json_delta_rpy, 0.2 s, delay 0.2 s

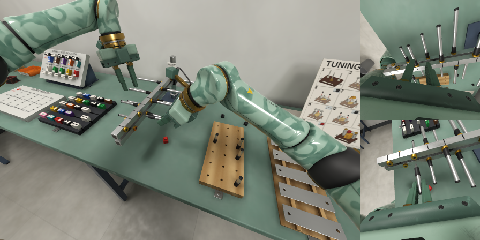R 490 168 144, 2 68 -73, 100 -5 -1, 9. L 566 319 203, -13 -21 -97, 85 -53 -1, 28. Base. Head 17 43. Camera 213 24 431, 70 22 -68, 29 -96 0

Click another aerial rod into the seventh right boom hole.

{"right": {"position": {"x": -0.1, "y": 0.6, "z": -0.2}, "grip": 0.00}}
